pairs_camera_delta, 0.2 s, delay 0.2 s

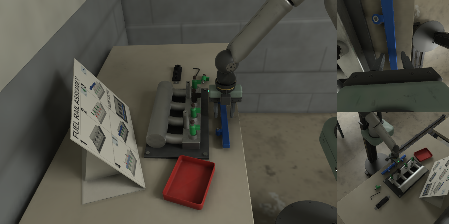R 208 9 1072, 8 77 63, 99 1 -13, 46. Camera 729, -8 -77 -63

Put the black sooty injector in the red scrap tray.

position x=-6 y=-26 z=-21 rotation rx=-1.3 ry=+15.1 rz=+19.1
